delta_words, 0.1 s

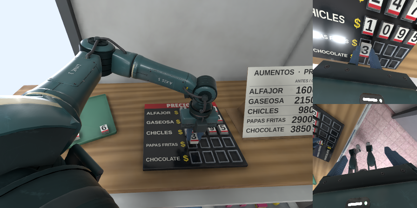R 335 232 113, 0 100 0, 76 0 -64, 110. L 136 445 344, 2 100 1, 100 -2 4, 27. Base. Head 40 40. Camera 505, 0 64 77, 100 0 0

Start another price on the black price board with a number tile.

R right 0 L left 2 down 6 close 27 B500500500
